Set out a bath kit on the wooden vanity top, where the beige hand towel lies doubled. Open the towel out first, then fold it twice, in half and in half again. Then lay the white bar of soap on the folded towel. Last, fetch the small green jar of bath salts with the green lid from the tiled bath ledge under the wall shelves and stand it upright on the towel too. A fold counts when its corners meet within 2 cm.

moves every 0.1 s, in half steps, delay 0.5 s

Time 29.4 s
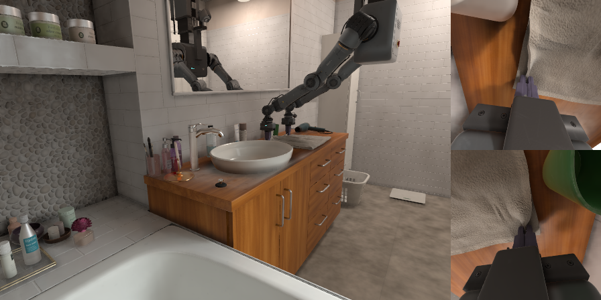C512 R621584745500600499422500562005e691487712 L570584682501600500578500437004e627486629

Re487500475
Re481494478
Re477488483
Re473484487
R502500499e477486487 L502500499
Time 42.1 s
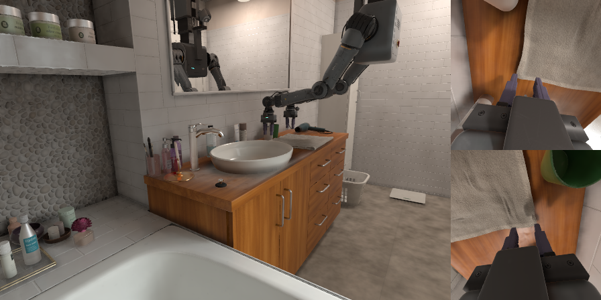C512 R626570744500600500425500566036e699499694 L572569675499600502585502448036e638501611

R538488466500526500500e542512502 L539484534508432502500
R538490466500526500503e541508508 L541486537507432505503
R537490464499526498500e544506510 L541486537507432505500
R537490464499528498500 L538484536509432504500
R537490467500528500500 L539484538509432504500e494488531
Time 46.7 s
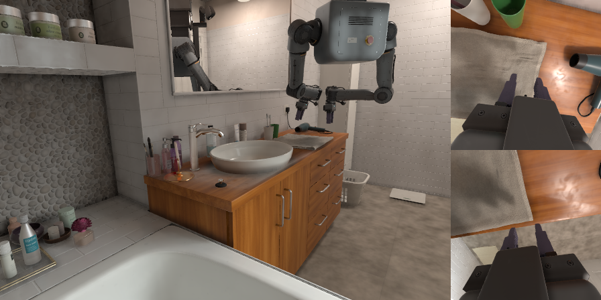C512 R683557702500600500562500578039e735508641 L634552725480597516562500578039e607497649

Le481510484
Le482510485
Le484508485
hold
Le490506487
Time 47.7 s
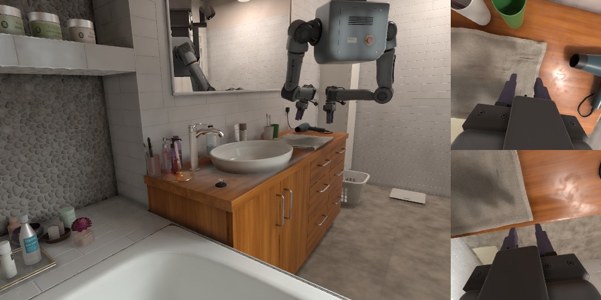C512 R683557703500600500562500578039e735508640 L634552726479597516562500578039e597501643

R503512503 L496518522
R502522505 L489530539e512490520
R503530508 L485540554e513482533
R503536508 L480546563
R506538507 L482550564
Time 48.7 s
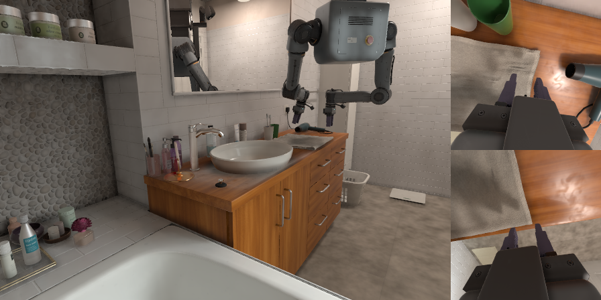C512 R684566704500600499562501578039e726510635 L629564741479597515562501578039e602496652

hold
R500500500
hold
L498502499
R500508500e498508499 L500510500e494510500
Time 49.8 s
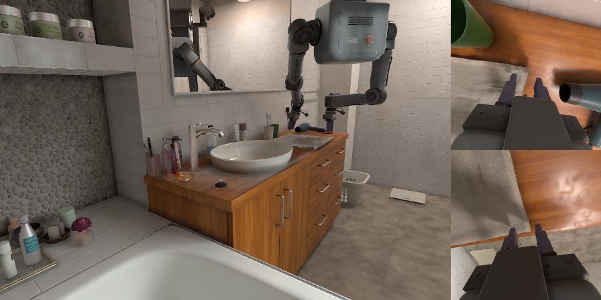C512 R685575705500600500562500578039e716512630 L626575750480597516562500578039e607489662

hold
hold
R506510500 L504508495501500498500
R511520498502500501500 L509518493
R510530495 L508528490
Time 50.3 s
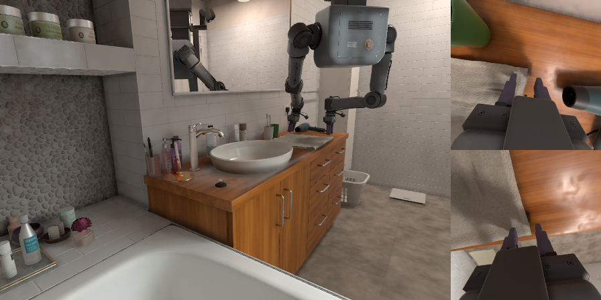C512 R685578705500600500562500578039e717515630 L626578750480597516562500578039e607492662

R508532497 L507532494
R503528499501500498500 L502526501
R500520500 L501518503
hold
R500508500500500500461 L500510496500500500461
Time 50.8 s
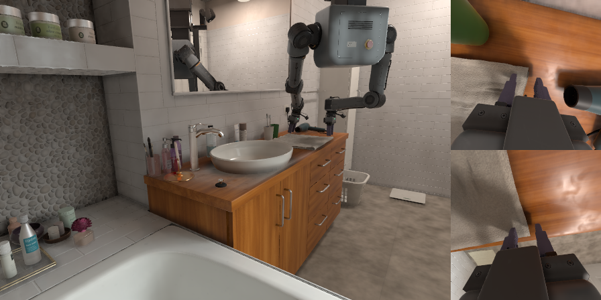C512 R686581704499600500562500578039e712515626 L627581749480597516562500578039e609491662

hold
hold
hold
hold
hold
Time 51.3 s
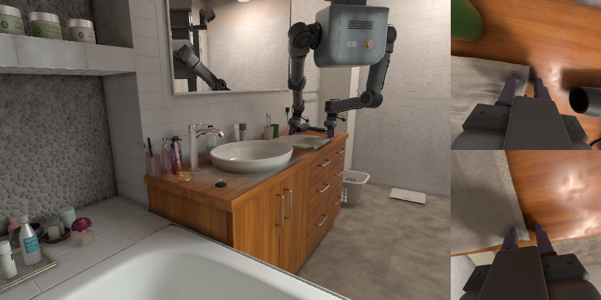C512 R687586704499600500562501578039e708514625 L628585749480597516562500578039e613487666

R508508501
hold
hold
hold
hold
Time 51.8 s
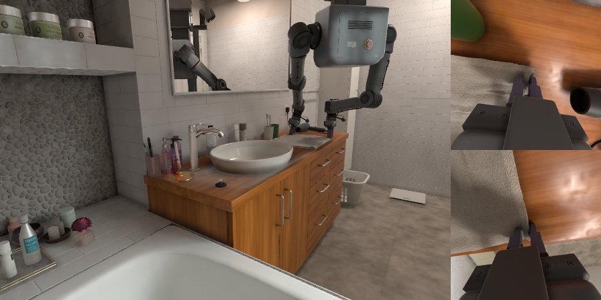C512 R686585704499600499562501578007e708514625 L627585749480597516562501578006e613487666

Re519502490
Re533504487
Re529502486
Re525500486
Re521500489
Re521500491
hold
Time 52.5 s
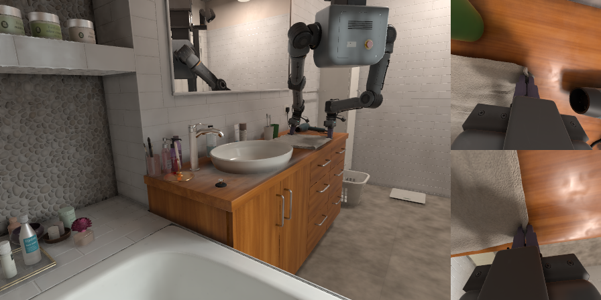C512 R686585705500600500562500578007e712515624 L628585749480597516562500578006e613487666

Re517500496
R505508498501500498500
Re517500500
hold
Re514500508
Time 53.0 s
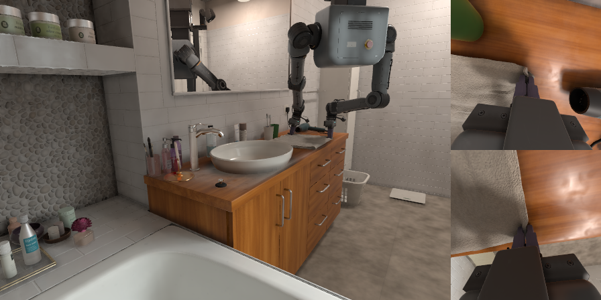C512 R686585705500600500562500578007e718515622 L628585749480597516562500578006e613487666

hold
Re514500514
Re518500520
R504508495e514500518
R500504489e508500507 L495504490
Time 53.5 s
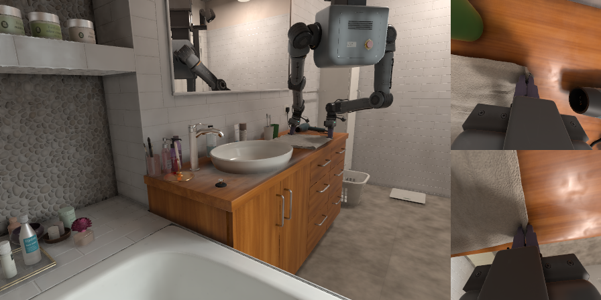C512 R686585705500600501562500578007e722515623 L628585749480597516562500578005e613487666

R494496483 L490498481
R481480467 L478484468
R468466455 L465468457500500500500
R459454450 L456456447
R453446443 L454448441
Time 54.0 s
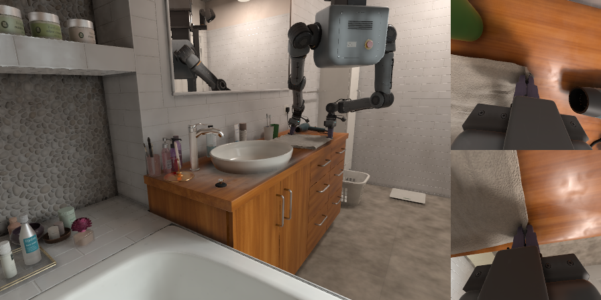C512 R686585705500600501562499578007e725515626 L628585749480597516562500578005e611489664

R451444438 L451442438
R451442438 L449440437
R451442438 L447440437
R451444438 L449442437
R451446438 L449444437
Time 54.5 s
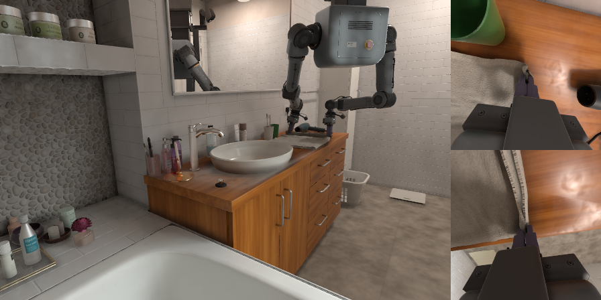C512 R679576694500600501562499578007e723514617 L620577739481597517562499578005e595504646

R449452437 L449450437
R448474435 L448472435
R446498434 L446498434
R447524432 L447522432
R447540432 L447538432
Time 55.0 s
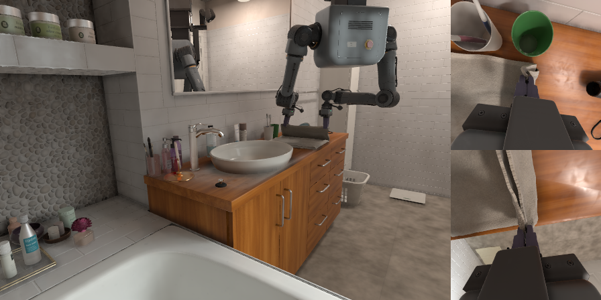C512 R665560677500600501562499578007e723513610 L607560722481597517563499578005e584511626

R445548432 L446546434
R444548433 L446548434
R447546437 L447546437
R452542441 L454542441
R462532453 L465532457
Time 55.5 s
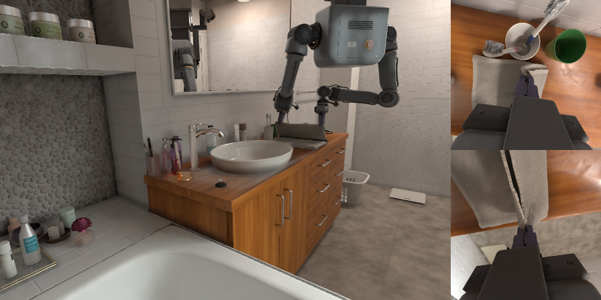C512 R651559659501600501562499578007e726513614 L593558704480597516562499578005e578513606

R475522471 L477520472
R490510487 L490510487
R497502497
hold
hold
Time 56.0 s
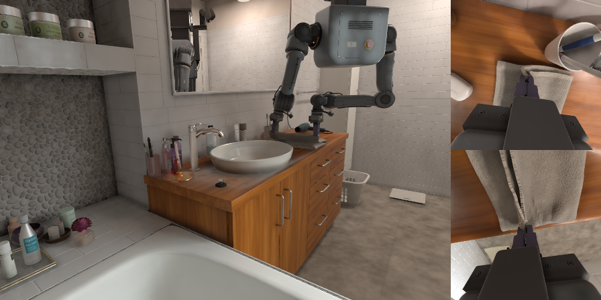C512 R637571641501600501562499578007e723515625 L579571687480597516562500578005e576510588

R498506495 L497504497
R495512490 L495510492
R495518485 L492518486e490494492
R494522483 L489522483
R493524480 L488524482
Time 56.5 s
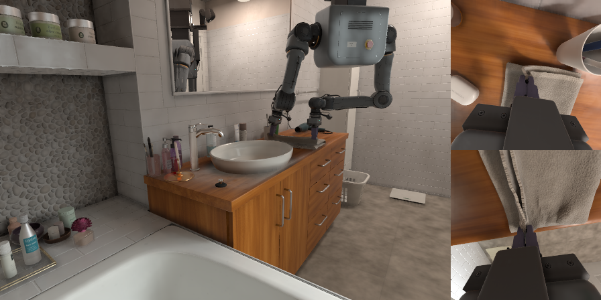C512 R634573639500600501562499578007e723515626 L577573685480597516562500578005e576510586

R493524480 L489524483
R494520483 L490518487
R496514488500500500523 L493514491500500500525
L496508494
hold
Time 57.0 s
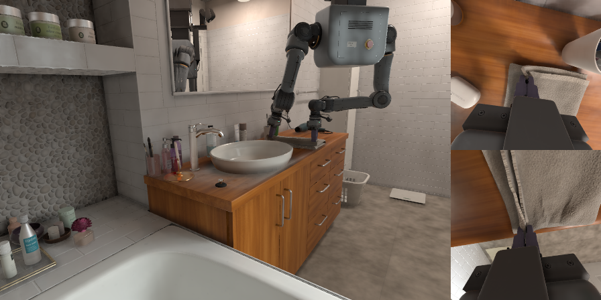C512 R633577635500600501562499578007e722515629 L575577682480597516562500578005e574509584

R501502498
hold
hold
hold
hold
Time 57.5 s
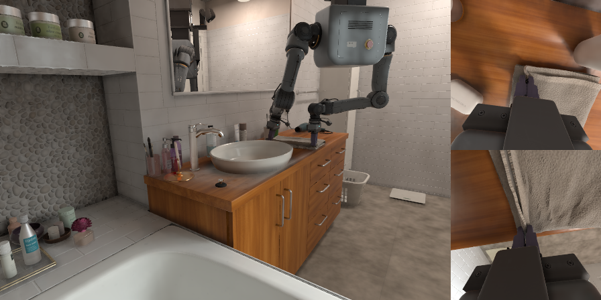C512 R632581632500600501562499578028e721515630 L573580679481597516562499578005e574508582

hold
R494498493 L494498493
R488494487500500500503 L488494487500500500503
R484486481 L485488479500500500503
R483478478500500500521 L483478478500500500521
R489464485 L489464485
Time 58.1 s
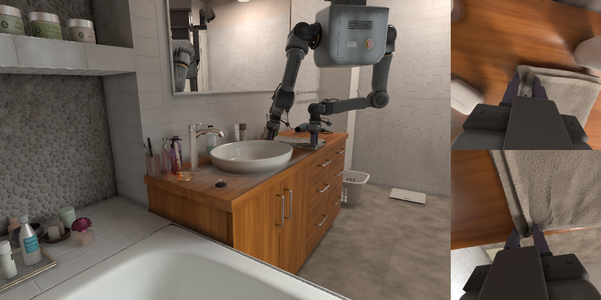C512 R632581632500600501562499578030e721515630 L573581679480597516562500578030e573508582

R494450493500500500516 L496450494500500500527
R501454498 L500454500
R501466498 L500466500
R500482500 L500482500
hold
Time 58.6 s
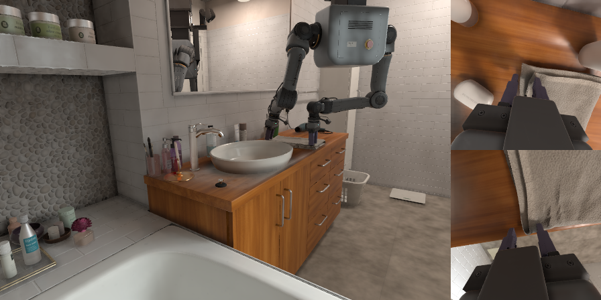C512 R628576627500600501562499578051e718515629 L569575674481597516563499578047e577507576

hold
hold
R499512502 L497512501497500497500
R499524504 L497526503494500493500
R500538506 L500542506492500488500
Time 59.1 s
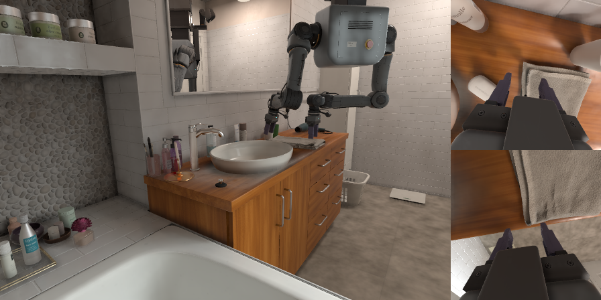C512 R628568627500600501562499578060e718515626 L570568674481597516562499578060e581508575

R500548506 L496552505491500486500
R499546504 L494550504490500487500
R496538500 L491542501491500490500
R491524495 L484528496494500493500
R491512486 L480514490
